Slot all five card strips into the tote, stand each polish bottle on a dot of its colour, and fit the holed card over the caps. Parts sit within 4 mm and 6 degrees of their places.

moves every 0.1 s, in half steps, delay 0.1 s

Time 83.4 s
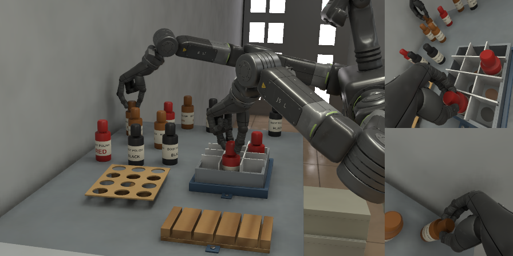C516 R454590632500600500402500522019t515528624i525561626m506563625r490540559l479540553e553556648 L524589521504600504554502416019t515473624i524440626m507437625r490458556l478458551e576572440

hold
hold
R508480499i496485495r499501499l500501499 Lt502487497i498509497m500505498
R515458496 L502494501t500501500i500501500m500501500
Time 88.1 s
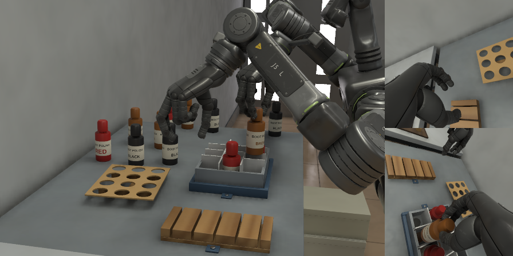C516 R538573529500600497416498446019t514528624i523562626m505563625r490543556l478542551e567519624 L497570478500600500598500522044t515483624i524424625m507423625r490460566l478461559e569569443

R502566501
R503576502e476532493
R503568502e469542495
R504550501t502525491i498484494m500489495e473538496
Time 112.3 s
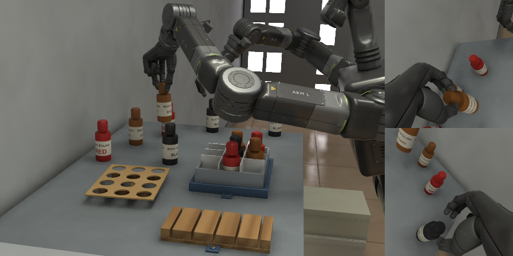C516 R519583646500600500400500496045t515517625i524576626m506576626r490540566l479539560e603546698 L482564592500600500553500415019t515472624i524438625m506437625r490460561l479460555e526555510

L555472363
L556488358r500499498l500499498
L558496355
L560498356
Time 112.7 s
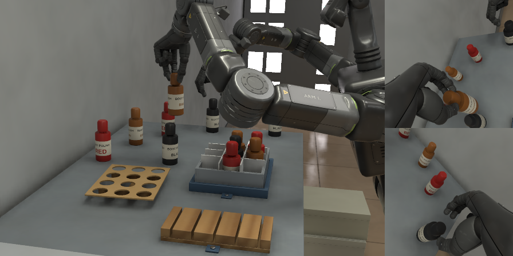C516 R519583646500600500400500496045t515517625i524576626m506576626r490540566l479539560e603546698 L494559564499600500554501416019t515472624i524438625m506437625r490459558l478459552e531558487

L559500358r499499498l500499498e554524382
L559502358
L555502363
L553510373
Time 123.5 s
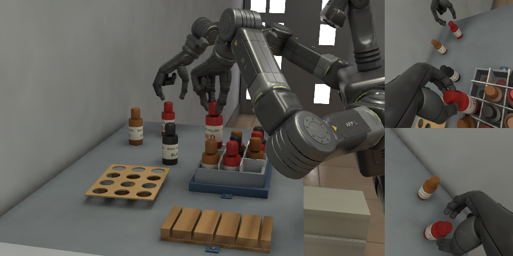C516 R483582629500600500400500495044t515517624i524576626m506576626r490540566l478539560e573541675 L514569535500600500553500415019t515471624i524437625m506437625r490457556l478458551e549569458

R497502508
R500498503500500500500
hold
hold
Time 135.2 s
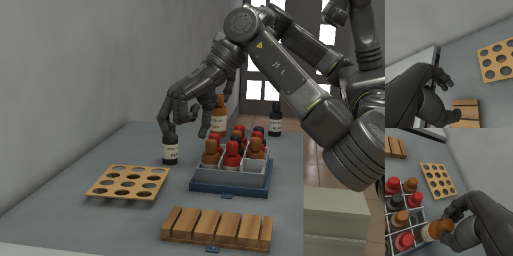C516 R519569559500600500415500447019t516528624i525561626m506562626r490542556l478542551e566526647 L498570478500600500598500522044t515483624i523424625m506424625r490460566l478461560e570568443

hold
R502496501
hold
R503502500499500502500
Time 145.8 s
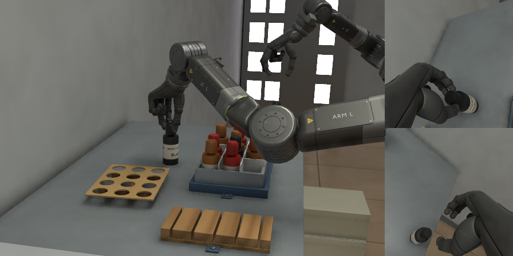C516 R569564637500600500402500522044t515517624i524576625m507576625r490540566l479539560e657550661 L487590564500600500554500416021t515473625i524437625m506438626r490460564l479461558e542574488

Lt501487497m500505498r500500497l500500498
L501500498
L502488497t501486496i499506498m500507497r500499498l500499498
L506470495t501484496i499507498
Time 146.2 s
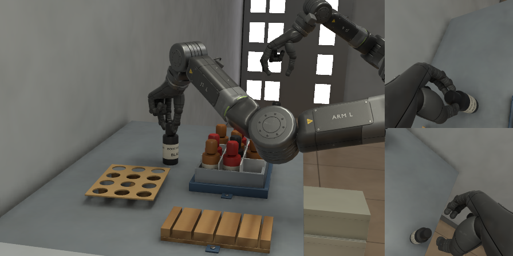C516 R569564637500600500402500522044t515517624i524576625m507576625r490540566l479539560e657550661 L487590564500600500554500416020t516472625i524436625m506437625r490460562l479460556e542573488

L527442482
L552420468t501482495i499508498m500509497r500499498l500500499
L576414451e489488450
L592418443t501480494i498509497m499510496r500499498l500499498e483472427
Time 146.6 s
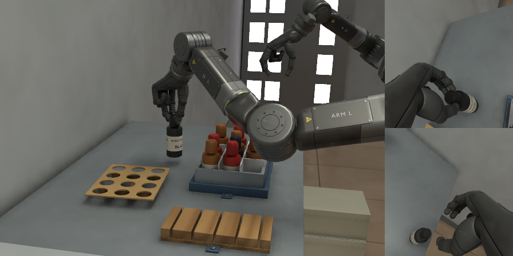C516 R569564637500600500402500522044t515517624i524576625m507576625r490540566l479539560e657550661 L493580561500600500554500416020t516472625i524437625m507437626r490459560l478460554e541572483

L597426439e485464418
L596436441t502478493i498510497m499511495e490470434
L582458450e497490456
L561482462t503476492i499511497m500512495r500499499l500500499e499506470
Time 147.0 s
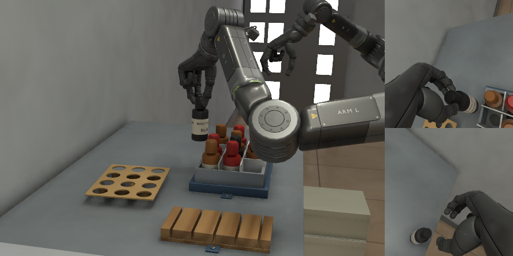C516 R569564637500600500402500522044t515517624i524576625m507576625r490540566l479539560e658550661 L510567551499600500554501416019t515472625i523437625m506437625r490458558l478459553e539567470

L536510477t503475491i498512496r500499498e502516480
L518522488
L506520495t503474490i498513495m500513494
hold
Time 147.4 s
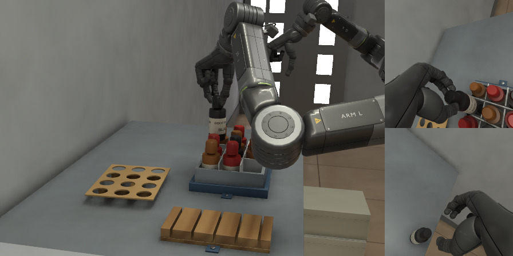C516 R569564637500600500402500522044t515517624i524576625m507576625r490540566l479539560e657550661 L517569547500600500554500416019t516471624i524437625m506437625r490457557l478459552e540570467

hold
hold
R501514498t500505500i500496500m500495500 L502504497502502501500
R501536498 L503514495503502502500
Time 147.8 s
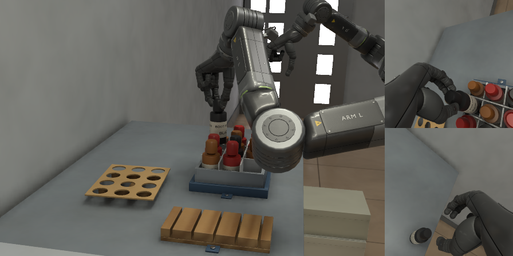C516 R569564637500600500402500522042t516518624i524576625m507575625r490540566l479539560e658550661 L517570547500600500554500416019t516471624i524437625m507437625r490457557l478459552e540570467

R502570497i500496500m500495500 L502532494
R502590497t499503500i500496500m500495500 L502548497503500502500
R502584497t499503500m500495500 L501566498
R502564497t500503500i500496500m500495500 L501576498
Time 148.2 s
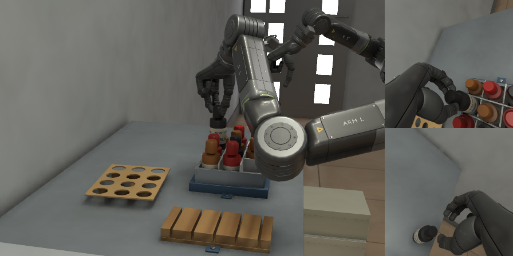C516 R569579637500600500402500522031t515523624i524570625m507568625r490540566l479539560e664552660 L517578547498600502553502415019t516471624i524437625m507437625r490457557l478459552e542577463

R502546497t500503500i500497500m500495500 L501568498
R502542497t500503500i500496500m500495500 L501548498
R503536500t500503500i500497500m500495500 L502524497
R503530500t500503500i500496500m500495500
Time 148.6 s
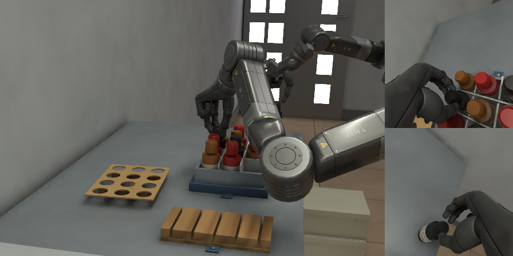C516 R569588637500600500402500522024t515525624i524566625m507563626r490540566l479539560e666553659 L517589547498600502553503415019t516471624i524437625m507437625r490457557l478459552e545583461

Rt500499500i500496500m500499499
R501508496i500496500
Rt500506499i500499500m500497499
Rt502517496i499496498m499492498r500500497l500501498
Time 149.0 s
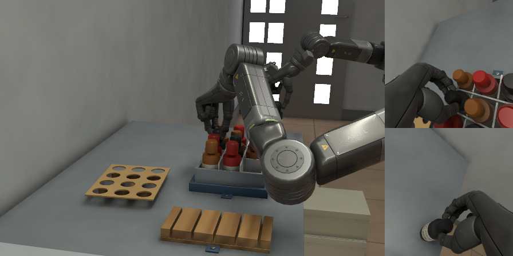C516 R569590637500600500402500522023t515524624i524563625m507562625r490540566l479539560e667553659 L517589547498600502553503415019t516471624i525437625m507437625r490457557l478459552e545584461

Rt502521495i499494498m499491497l501500497
R501486498t502518495i499493498r500500497l501500497 Lt502487496i498506498m499507497
R501468498t501518495i499491497m500490496r500500497l501500498 L501498498t500499500i500501500m500501500
R500434500i498490497r500500497l501500498 L501488498t500501500i500499500m500499500
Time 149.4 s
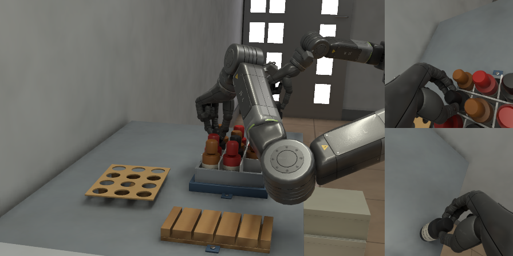C516 R569590637500600500402500522020t515528624i524564625m506561625r490540563l479539556e666553659 L517589547498600502553503415020t516472624i524437625m507437625r490457557l478459552e545583461

R500400497t501518495r500500497l500500498 L501470498t500501500i500498500m500498500
R500374497t501520494i498490497m499490496r500500497l500500498 L497442493500498500500t500501500i500498500m500498500
R501362496t502523492i498489496m499488495l500500498 L490414486501494498500t500502500i500498500m500497500
R496380478500496500500t502525492i498488496r500501497l500501498 L473422466505486496500t500507500i500492500m500491500r500501502l500500502
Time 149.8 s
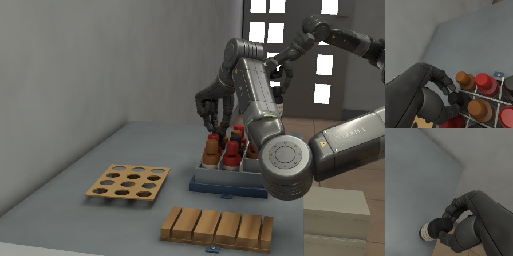C516 R569571637500600500402500522019t515528624i524564625m506561625r490540559l479539554e659551660 L516582546498600502554502416024t516474624i525434625m507435626r490457557l478459552e542578462

R488410448500490500500 L448458441509476494500t500509500i500490500m500489500r500500504l500500503
R474446408501484498500l500501499e422464506 L424504417511464491500i499492500r500501504l500500504e505502469
R463474379501478498500 L410538399514456488500t499503500l501502505e522530427
R457492360501474498500i498487496r500501499l500501499 L405556396515454489500r500503504l501502503
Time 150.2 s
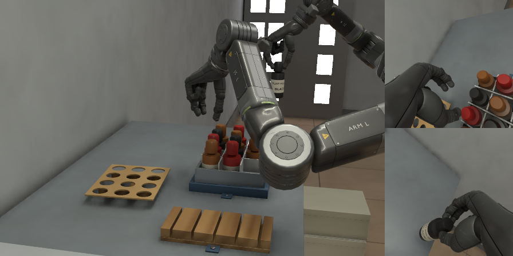C516 R566556626500600500401500515019t515528624i523564625m506560626r490541557l478541552e645544661 L506576535502600507568503427043t516483624i524424625m507424626r490458561l478459556e544578455

R456498351500472500500 L403562392517452490500l501501503
R459498351499472502500 L405560396515454489500r500501503
R459498351499472502500t501524492r499502499e380456469 L404560393515452489500
R458498352500472500500e376452454 L406560394514452490500r500499501
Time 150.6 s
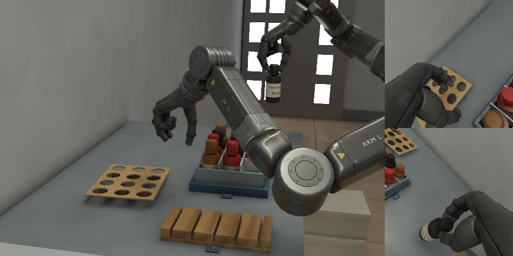C516 R558556598500600500400500497019t515528624i523564625m506561626r490542556l478541551e623536657 L488588516506598519587504451044t515483624i524424625m507423626r490460565l479461559e550584443

R456498351500472500500 L406560394514452490500r500499501
R458498352500472500500 L408560398515454489500
R458496352499472502500 L411556400514456490500
R458496355499472502500 L428546418511462491500
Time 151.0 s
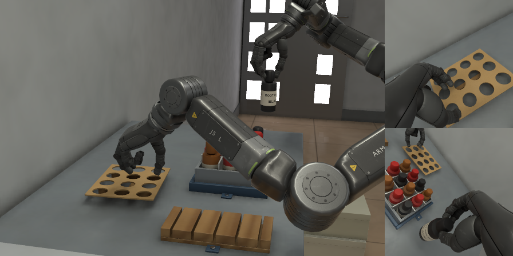C516 R550556570501600501402501479019t515528624i523564625m506561626r490543556l478542551e599529644 L470600496506595531598500480044t515483624i524424625m507423626r490460566l479461559e552587439

R458498352499472502500e398476406 L450532440506472495500
R458498355497472500500e410478399 L470516469504484498500
R458498355497472500500 L488504489
R459500361499474502500 L498500499500498500500
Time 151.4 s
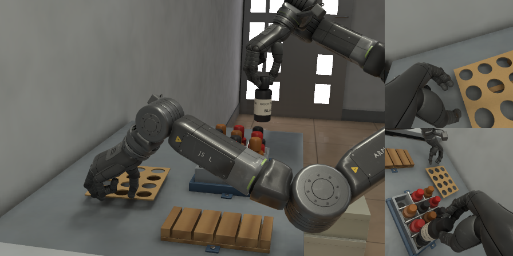C516 R542556542501600501408501461019t515528624i523564625m506561626r490543556l478542551e581524624 L461606486504593536600497496044t515483624i524424625m507423626r490460566l479461559e553586439

R462504370499476502500
R470520398499480502500
R482548436499486502500
R491566474
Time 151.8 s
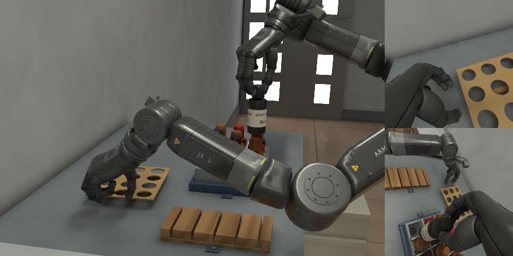C516 R536560518500600501415501447019t515528624i523564625m506561626r490543556l478542551e572526608 L461606485504593536600497497044t515483624i524424625m507423626r490460566l479461559e553586439

R498562496
R500542503 L503496502
hold
hold
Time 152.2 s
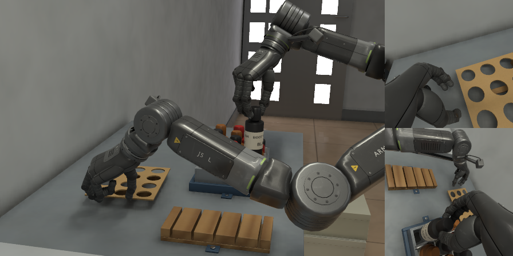C516 R535569517500600500415500447019t515528624i523564625m506561626r490543556l478542551e570530608 L461606486504593536600497496044t515483624i524424625m507423626r490460566l479461559e553586439

hold
R503498502t500524492
hold
hold
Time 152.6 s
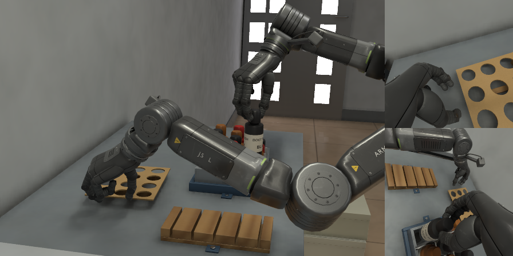C516 R535569517500600500415500447019t514528624i523564625m506561626r490543556l478542551e570531608 L461606485504593536600497496044t515483624i524424625m507423626r490460566l479461559e553586439

R503498502 L503496502
R504498505 L502496504
hold
R504498505 L502496504
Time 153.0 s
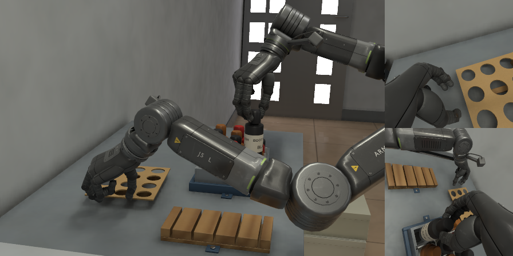C516 R535570517500600500415500447019t514528624i523564625m506561626r490543556l478542551e570531608 L461606486504593536600497496044t515483624i524424625m507423626r490460566l479461559e552586440

hold
hold
hold
R502506504499500502500
R504518505496500502500
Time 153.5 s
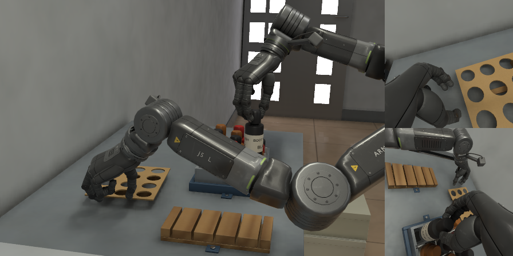C516 R535570517499600500415500447019t514528624i523564625m506561626r490543556l478542551e570531609 L461606486504593536600497496044t515483624i524424625m507423626r490460566l479461559e552586440

R504536505
R502548504
R503566502
R503574502
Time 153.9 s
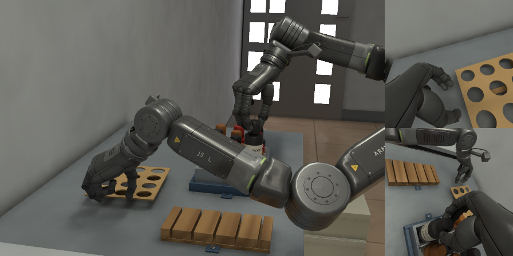C516 R535579518499600499415498447019t514528624i523564625m506561626r490543556l478542551e570536610 L461606486504593536600497496044t515483624i524424625m507423626r490460566l479461559e552586440

R503568502
R502548501
R502524501
hold
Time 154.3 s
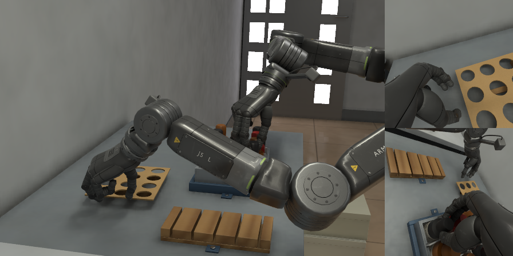C516 R535590518499600498415498447019t514528624i523564625m506561626r490543556l478542551e569542611 L461606486504593536600497496044t515483624i524424625m507423626r490460566l479461559e552586440

hold
hold
Rt501518494i499490496m500491496
R503494502t500506499i500496499m500497499
R503482502t500499500i500501500m500501500
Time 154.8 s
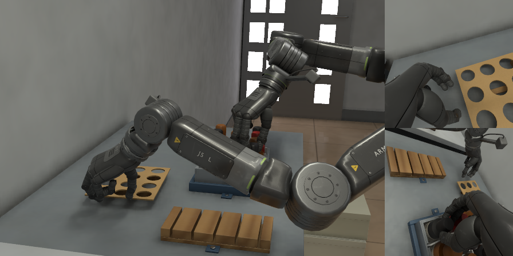C516 R535590518499600499415498447020t514528624i524564625m506561626r490543556l478542551e569542611 L461606486504593536600497496044t515483624i524424625m507423626r490460566l479461559e552586440

R502464501t500499500i499502500m500501500
R495436504500502500500t500499500i499502500m500502500
R483420510497506500500t500498500i500502500m500502500
R454434526491518499500t500495500i500505500m500508500r500499502l500499501
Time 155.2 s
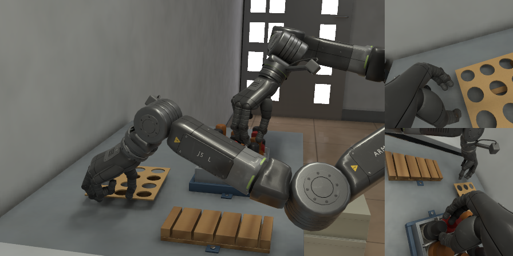C516 R534580519499600498415498448024t514526624i523566625m506563626r490543556l478542551e570537611 L461606486504593536600497496044t515483624i524424625m507423626r490460566l479461559e552586440

R424462542487528498500t501490500i500511500m500513499r501497503l501497503
R396488556483538496500t501493500i500508500r500499505l501498505
R383496562482544494500r500499504l501499503
R375498566479548495500i501501500l500500502
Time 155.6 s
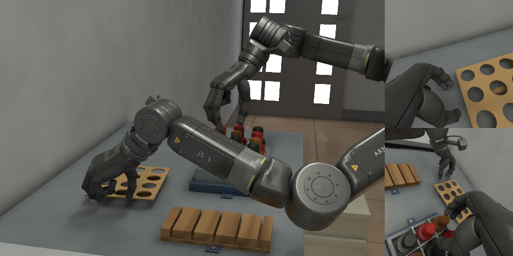C516 R513575528501599487404497472044t515517624i523576625m506576625r490541561l479539555e570538613 L461606486504593536600497496044t515483624i524424625m507423626r490460566l479461559e552586440

R375496566478548497500r500500502l500500502
R375498566478548497500r500500502
R375498566479548495500r500500502l501500502
R377500563481548496500r500500502l501500502
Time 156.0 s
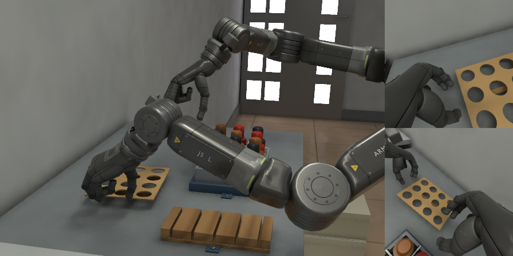C516 R492575538499597475400499499044t515517624i524576625m506576625r490541563l478539557e569542610 L461606486504593536600497496044t515483624i524424625m507423626r490460566l479461559e552586440

R386502561482544497500r500500502
R409520549484536498500r500500502l500500501
R433544536488526499500l500500501
R465576519493516500500
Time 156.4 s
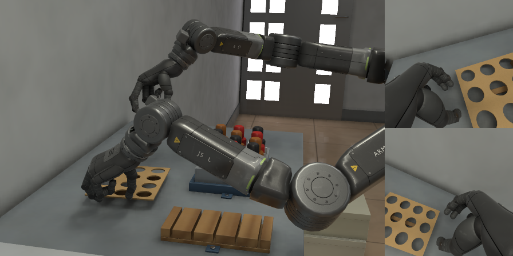C516 R471581548495594465403503525044t515517624i524576625m506576625r490541566l479539559e565545602 L461606486504593536600497496044t515483624i524424625m507423626r490460566l479461559e553586439

R487596508
R500604503
R503600500
R503578500
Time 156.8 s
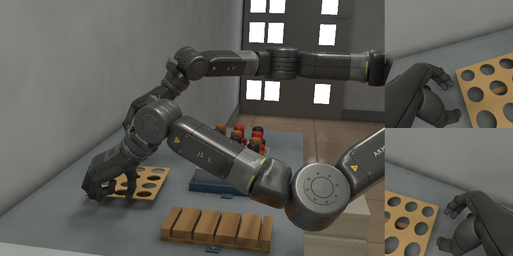C516 R470598548494593465404503526044t515517624i524576625m506576625r490541566l479539560e565554601 L461606486504593536600497496044t515483624i524424625m507423626r490460566l479461559e553586439

R503554500
R504524501
hold
R503498502
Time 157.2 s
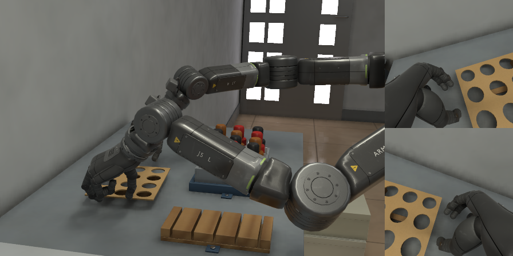C516 R471606548494593465404503526044t515517624i524576625m506576625r490541566l479539560e565558601 L461606486504593536600497496044t515483624i524424625m507423626r490460566l479461559e553586439

hold
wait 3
R503494500
hold
hold
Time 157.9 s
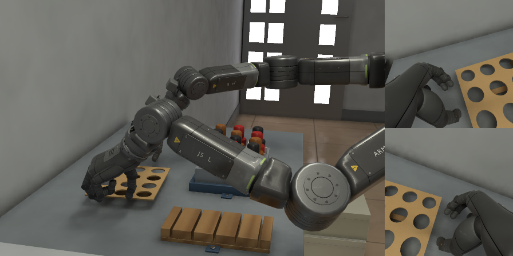C516 R470605548493593465404503526044t515517624i524576625m506576625r490541566l479539560e565558601 L461606486504593536600497496044t515483624i524424625m507423626r490460566l479461559e553586439

hold
R501512498500498500500 L502510504
R501524496500496500500 L504522505
R501530491500496500500 L505528511
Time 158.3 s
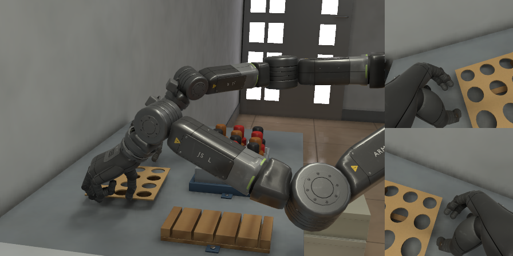C516 R470607547494593465403503525044t515517624i524576625m506576625r490541566l479539560e565559600 L461608486504593536600497496044t515483624i524424625m507423626r490460566l479461559e553587440

R501520488 L505520513
R500510486 L504508518
R500502486 L506500516
R500496490 L505496513
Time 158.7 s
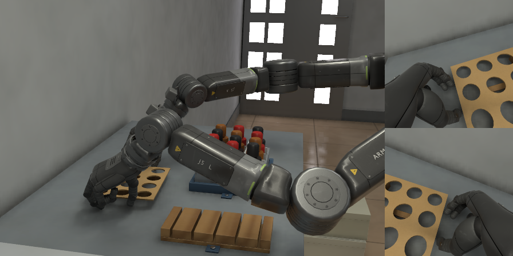C516 R470611545494593465403503524044t515517624i524576625m506576625r490541566l479539560e565561598 L461611489504593536600497496044t515483624i524424625m507423626r490460566l479461559e553589441

R500492493 L505492511
R502476494 L504478508
R503458495 L504456505
R507426497 L507424505t501500500i501500500
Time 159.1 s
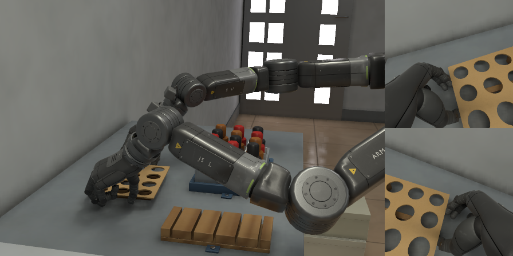C516 R469607544494593465403503525044t514517624i523576625m506576625r490541566l479539560e564559597 L461608489504593536600497497044t514483624i523424625m507423626r490460566l479461559e553588441

R514402500t501500500 L513400509
R531390505 L530390514
R554396511500500500500 L549396520500502500500t502500500i502500500
R581414521t502500500 L575414529500504500500
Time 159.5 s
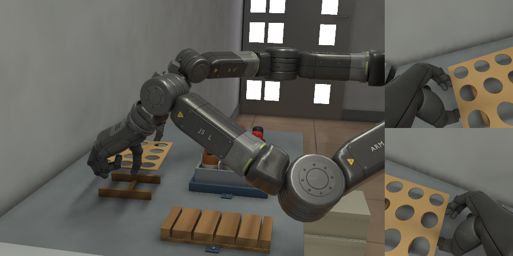C516 R474590545494594465403503525044t514517624i523576625m506576625r490541566l479539560e566550603 L466590491504593536600497497044t514483624i523424625m507423626r490459566l479461559e550581440

R602434528500502500500 L594434537e505498476
R619462533 L610460541500506500500e512510472
R625482535498502499500 L618480544
R628492534498502499500 L621492544501506498500
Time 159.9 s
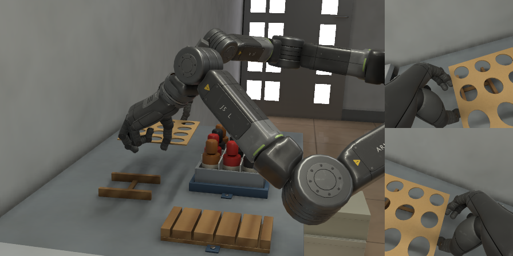C516 R493581552492594465404502527044t515517624i523576625m506576625r490541566l479539560e574545622 L484581498504593536600498495044t515483624i524424625m507423626r490460566l479461559e552583435

R629496535498504499500 L622496545501506498500
R629498535 L621498544t502501500
R628498537500502497500 L621498547498506499500
R621498534501502498500i502500500e567492565 L616498543498506499500
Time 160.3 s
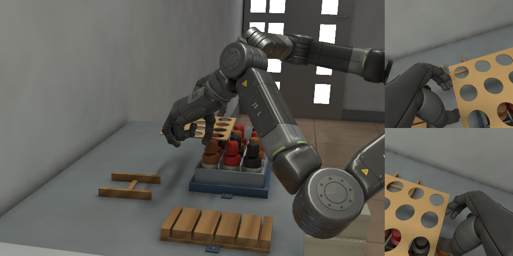C516 R517581560491593465405502530044t515517624i523576625m506576625r490541566l479539560e586545637 L506581506505593536600498493044t515483624i524424625m507423626r490459566l479461559e556587433

R610498531i502500501 L606500541501506498500e500492493
R584506520 L580506529501506498500e502488487
R554512511498500499500 L551512519
R523512502t502500500 L523510509
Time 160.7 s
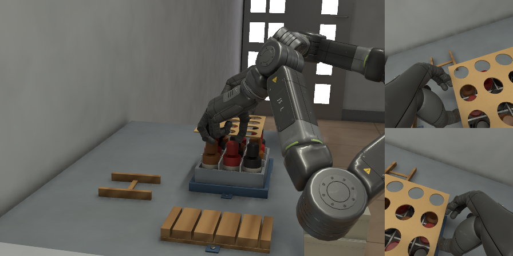C516 R533582565491593466405502531044t515517624i524576626m506576625r490541566l479539560e595545645 L521582511506593535600498490045t515483624i524424625m507423626r490459566l479461559e556586431

Lt503500500i500500501
hold
Ri501500499 L505498503
hold
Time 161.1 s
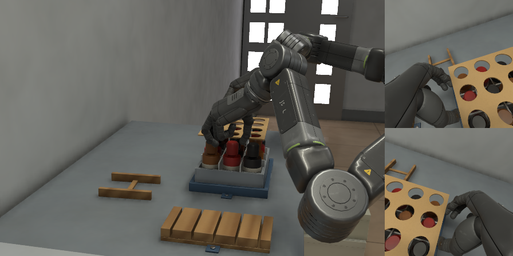C516 R533583565491593465405503532044t515517624i524576625m506576625r490541566l479539560e596545646 L521583511506593535599497490044t515483624i523424626m507423626r490459566l479461559e557587431

R505506496 L504506505
R505522496501500498500 L502522504501502498500
R505536496 L502536504i501501499
R503540495 L502542501
